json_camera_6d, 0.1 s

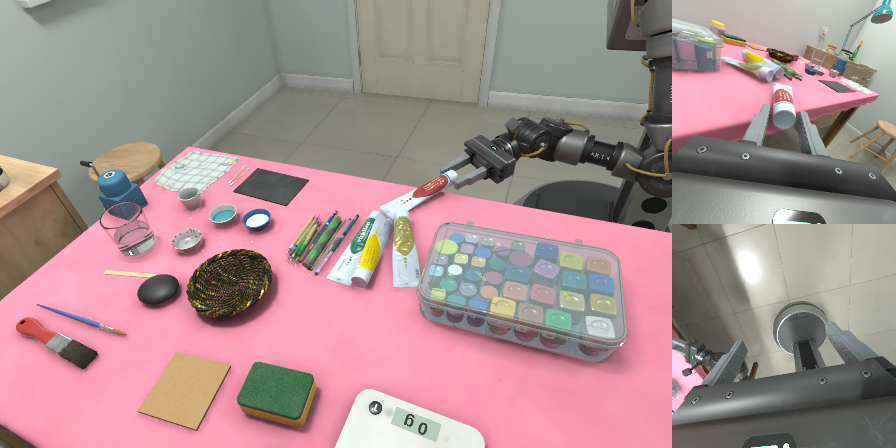R 368 -659 1076, 11 74 67, 42 -64 64, 110. L 250 -101 914, -87 45 -20, -46 -61 65, 38. Camera 581, -11 -74 -66
{"right": {"position": [0.368, -0.659, 1.076], "rotation": [-0.902, -0.207, 0.379, 0.418, -0.642, 0.643], "gripper": 0.110}, "left": {"position": [0.250, -0.101, 0.914], "rotation": [-0.167, -0.657, -0.735, -0.458, -0.608, 0.648], "gripper": 0.038}}

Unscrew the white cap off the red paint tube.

{"right": {"position": [0.368, -0.659, 1.076], "rotation": [-0.902, -0.207, 0.379, 0.418, -0.642, 0.643], "gripper": 0.110}, "left": {"position": [0.250, -0.100, 0.914], "rotation": [-0.167, -0.657, -0.735, -0.458, -0.608, 0.648], "gripper": 0.000}}
